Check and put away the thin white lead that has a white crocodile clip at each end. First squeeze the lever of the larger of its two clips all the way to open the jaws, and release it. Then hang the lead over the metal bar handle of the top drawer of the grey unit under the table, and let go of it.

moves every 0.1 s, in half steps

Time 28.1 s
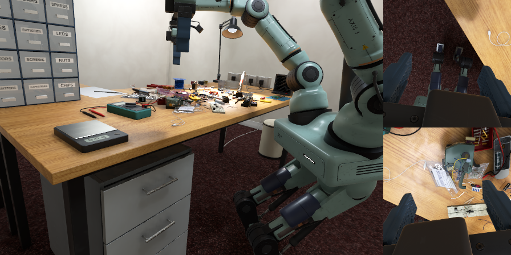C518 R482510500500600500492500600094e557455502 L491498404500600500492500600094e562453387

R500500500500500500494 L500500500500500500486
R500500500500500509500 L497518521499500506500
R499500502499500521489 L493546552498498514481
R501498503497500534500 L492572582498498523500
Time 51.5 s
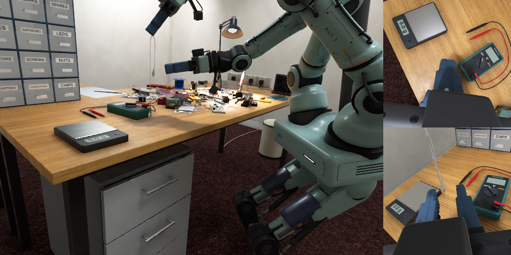C518 R478512437402521499499500600026e594456424 L464486434443581485474500597000e559457403

hold
hold
R490496498502490490500
R482494496505480480500
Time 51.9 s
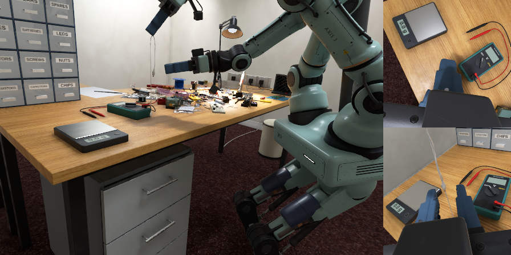C518 R477512437403523497497500600026e594456425 L465486434443581485474500597000e559457403

R475490497507470472500
R473490496506466469500
R475490497506466469500
R476490495505468471500
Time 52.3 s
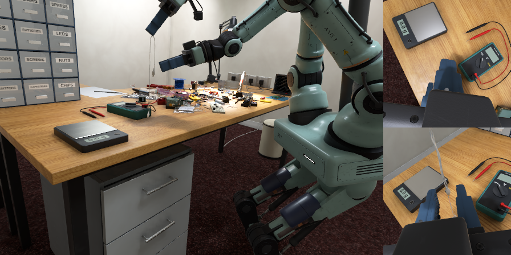C518 R473510436410539482480499598026e587443445 L464486434443581485475500597000e559457403

R470494497504474478500
R467500495503482484497
R462510491
R463516489
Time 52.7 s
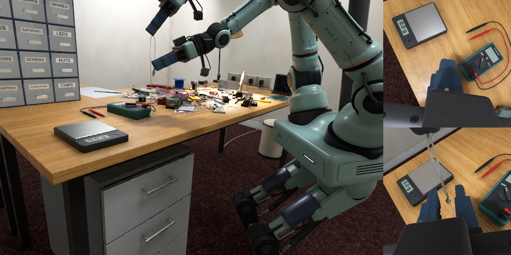C518 R468511436416547474470499595023e579440461 L464486434443581485475500597000e559457403

R473514492
R485510495
hold
hold
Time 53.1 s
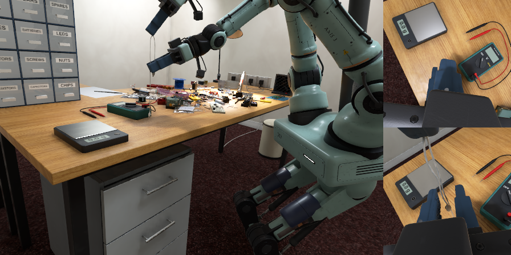C518 R465512435416547474470499595023e575442461 L464486434443581485474500597000e559457403

hold
hold
hold
hold
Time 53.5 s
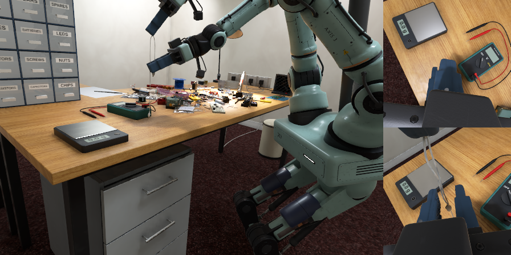C518 R465512435416547474470499595023e575442461 L464486434443581485474500597000e559457403

hold
hold
hold
hold
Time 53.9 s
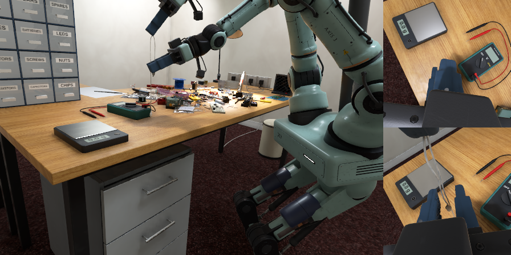C518 R465512435416547474470499595023e575442461 L464486434443581485474500597000e559457403

hold
hold
hold
hold
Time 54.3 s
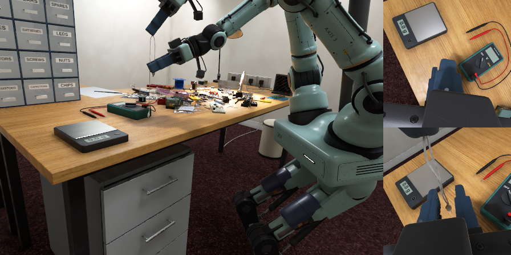C518 R465512435416547474470499595023e575442461 L464486434443581485474500597000e559457403

hold
hold
hold
hold
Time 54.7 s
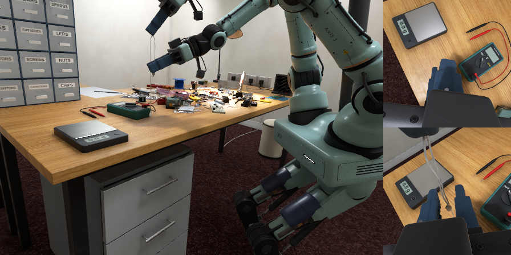C518 R465512435416547474470499595023e575442461 L464486434443581485474500597000e559457403

hold
hold
R503500499
R505500498
